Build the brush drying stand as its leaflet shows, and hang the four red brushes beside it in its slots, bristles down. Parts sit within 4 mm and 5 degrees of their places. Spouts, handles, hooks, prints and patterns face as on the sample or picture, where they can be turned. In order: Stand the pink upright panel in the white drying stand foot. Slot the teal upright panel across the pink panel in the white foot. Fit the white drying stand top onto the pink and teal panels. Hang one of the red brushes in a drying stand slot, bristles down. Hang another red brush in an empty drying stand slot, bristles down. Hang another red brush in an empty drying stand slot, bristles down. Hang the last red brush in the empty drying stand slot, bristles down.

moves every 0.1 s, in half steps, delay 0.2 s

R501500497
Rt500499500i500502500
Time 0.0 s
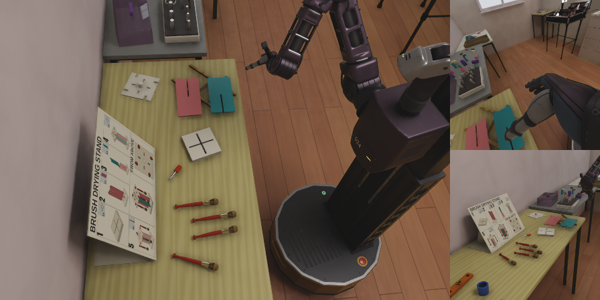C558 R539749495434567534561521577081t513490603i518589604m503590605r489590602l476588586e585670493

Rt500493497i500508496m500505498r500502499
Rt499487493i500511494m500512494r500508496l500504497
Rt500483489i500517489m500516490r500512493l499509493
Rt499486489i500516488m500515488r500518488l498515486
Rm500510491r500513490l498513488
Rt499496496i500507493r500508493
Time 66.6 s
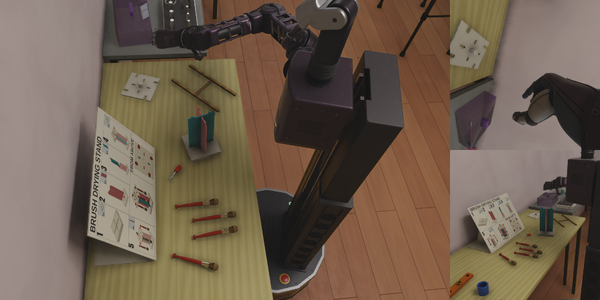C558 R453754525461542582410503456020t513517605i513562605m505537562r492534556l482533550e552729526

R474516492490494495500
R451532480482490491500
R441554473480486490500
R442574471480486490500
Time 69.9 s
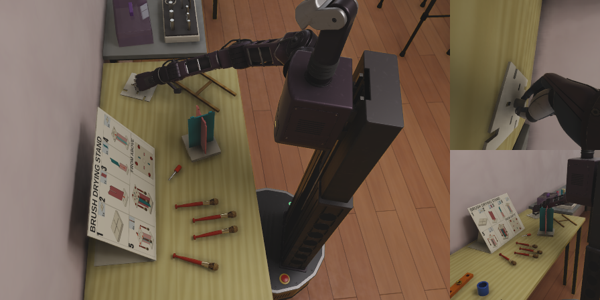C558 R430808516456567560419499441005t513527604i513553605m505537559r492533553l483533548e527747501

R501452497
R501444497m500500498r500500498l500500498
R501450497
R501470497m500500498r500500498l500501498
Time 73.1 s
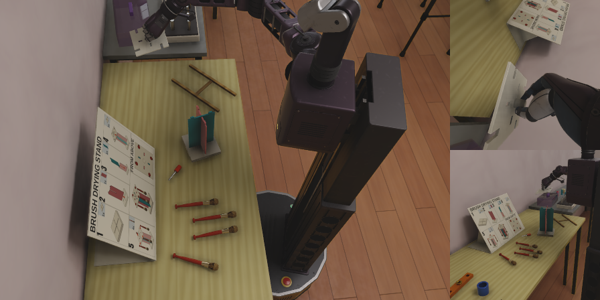C558 R445753522442574535464515408006t513527604i513553605m505538552r491535547l482535543e544711519

B464547500
B461550500
B458554500
B456556500
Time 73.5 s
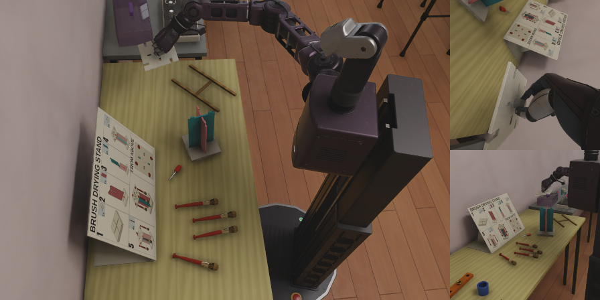C558 R455752505442574535464516408006t513527604i513553605m505538552r491535547l482535543e552711504

B457556500
B458555500
B460551500
B462548500
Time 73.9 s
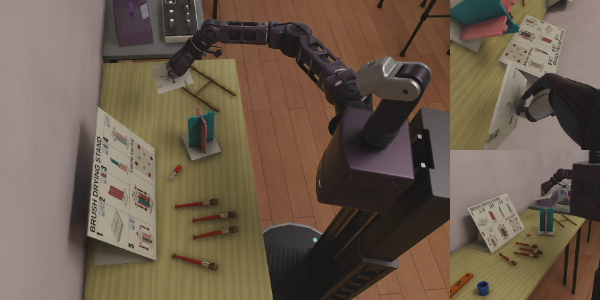C558 R471752476442573535464516408006t513527604i513553605m505538552r491535547l482535543e569712472

B466543500
B471537500
B476530500
B483523500
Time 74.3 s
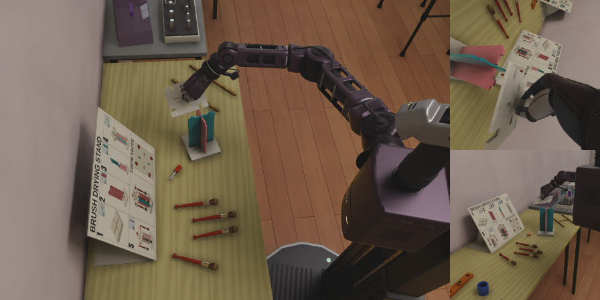C558 R483752454442573535464516408006t513527604i513553605m505538552r491535547l482535543e581712451

B489515500
hold
hold
hold
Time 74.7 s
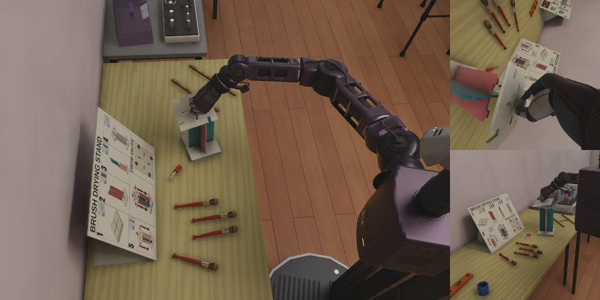C558 R488752444442573535464516408006t513527604i513553605m505538552r491535547l482535543e585712443

hold
hold
hold
hold
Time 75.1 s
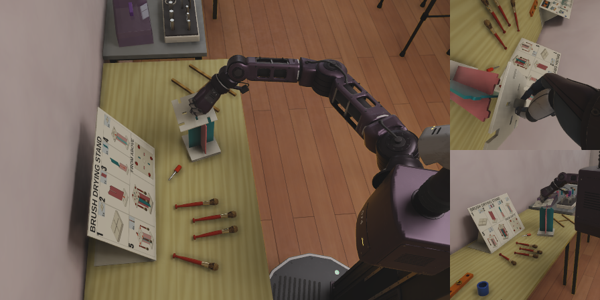C558 R488753445442574535464516408006t513527604i513553605m505538552r491535547l482535543e585712444

hold
hold
hold
hold
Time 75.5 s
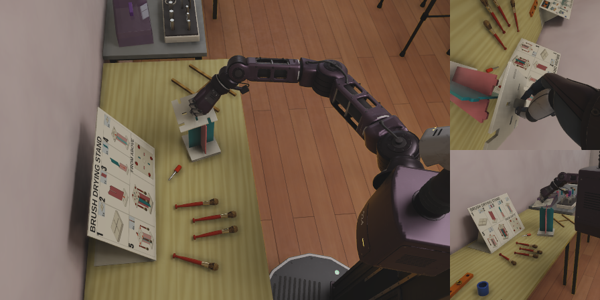C558 R488752445442574535464516408006t513527604i513553605m505538552r491535547l482535543e585712444

R518494503492494509500
R533494510485488518500
R539502516482490523500
R534510518485492524500
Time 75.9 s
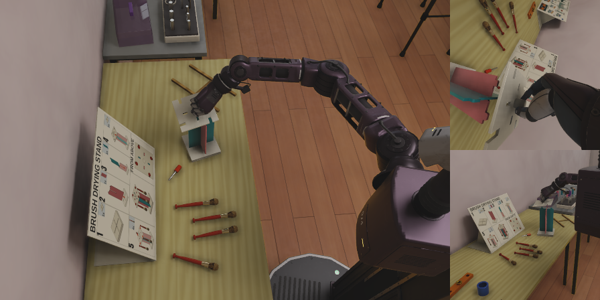C558 R491752446437572529467509406006t513527604i513553605m505538552r491535547l482535543e589713445

R518508511491496516500
hold
hold
hold
